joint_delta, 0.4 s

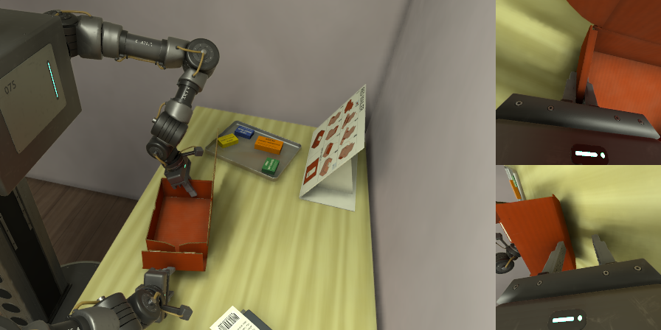R joints 68 47 -113 99 -13 12 -48, 463 -154 42, 8 78 -62, 8 -63 -77, 51. L joints 82 18 -128 119 -65 -50 18, 442 196 32, 43 6 -90, 12 -99 -1, 9. Torso joints 782. Base. Camera 661 -691 917, -4 77 -64, 99 12 8

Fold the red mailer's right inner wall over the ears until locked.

R511469526557486432547509 L500495501499497501504498 B500500500
